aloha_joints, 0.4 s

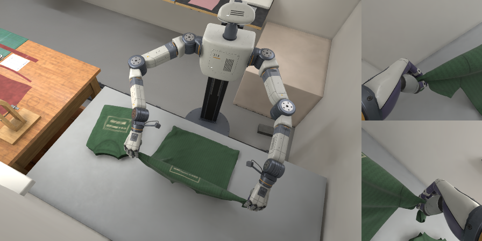R joints 81 48 -86 75 53 -41 42, 753 -324 189, 26 0 -97, 97 1 26, 1, tips 13 36 125, 21 52 126, 3 53 126, -13 48 122, -27 49 109. L joints 83 26 -84 33 95 -34 -8, 845 278 196, 24 -14 -96, -95 16 -26, 0, tips 15 -40 125, 22 -51 126, 5 -49 127, -12 -46 122, -28 -49 109. Torso joints 718. Base. Camera 1175 -4 1299, -53 -12 -84, -27 96 4
[1.443, 0.452, -1.468, 0.579, 1.667, -0.597, -0.136, 0.00, 0.015, -0.040, 0.125, 0.022, -0.051, 0.126, 0.005, -0.049, 0.127, -0.012, -0.046, 0.122, -0.028, -0.049, 0.109, 1.406, 0.845, -1.507, 1.310, 0.923, -0.712, 0.728, 0.01, 0.013, 0.036, 0.125, 0.021, 0.052, 0.126, 0.003, 0.053, 0.126, -0.013, 0.048, 0.122, -0.027, 0.049, 0.109, 0.718, 0.000, 0.000, 0.000]

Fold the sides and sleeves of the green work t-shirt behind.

[1.436, 0.431, -1.458, 0.541, 1.677, -0.593, -0.164, 0.00, 0.021, -0.081, 0.100, 0.018, -0.025, 0.113, 0.005, -0.035, 0.119, -0.012, -0.046, 0.122, -0.027, -0.049, 0.109, 1.407, 0.836, -1.514, 1.291, 0.930, -0.702, 0.721, 0.00, 0.021, 0.079, 0.101, 0.018, 0.026, 0.113, 0.005, 0.039, 0.119, -0.013, 0.047, 0.122, -0.027, 0.049, 0.109, 0.718, 0.000, 0.000, 0.000]
